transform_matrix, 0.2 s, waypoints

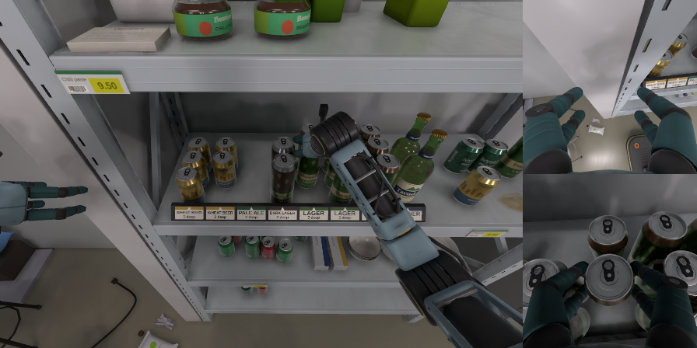R 641 -146 147, 70 -6 -72, -7 -100 0, 53, tips 19 -35 131, 19 34 131, -19 35 131, -19 -37 131. L 418 400 206, 70 -10 -71, -14 -99 1, 72, tips 19 44 131, 19 -44 131, -19 -44 131, -19 45 131. Base. Head 0 45. Camera 135 2 557, 70 0 -71, 0 -100 0
right matrix: 0.715 -0.075 0.696 0.641 -0.050 -0.997 -0.055 -0.146 0.698 0.004 -0.716 0.147; gripper: 0.053; thumb: 0.019 -0.035 0.131; index: 0.019 0.034 0.131; middle: -0.019 0.035 0.131; ring: -0.019 -0.037 0.131
left matrix: 0.703 -0.142 0.697 0.418 -0.097 -0.990 -0.105 0.400 0.704 0.006 -0.710 0.206; gripper: 0.072; thumb: 0.019 0.044 0.131; index: 0.019 -0.044 0.131; middle: -0.019 -0.044 0.131; ring: -0.019 0.045 0.131
base: 0.000 0.000 0.000
head: -0.001 0.786

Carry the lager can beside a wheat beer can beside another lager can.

right matrix: 0.715 -0.075 0.696 0.641 -0.051 -0.997 -0.055 -0.146 0.698 0.004 -0.716 0.147; gripper: 0.059; thumb: 0.019 -0.039 0.131; index: 0.019 0.038 0.131; middle: -0.019 0.039 0.131; ring: -0.019 -0.041 0.131
left matrix: 0.703 -0.142 0.697 0.418 -0.097 -0.990 -0.104 0.400 0.704 0.005 -0.710 0.206; ring: -0.019 0.044 0.131
head: 0.001 0.786
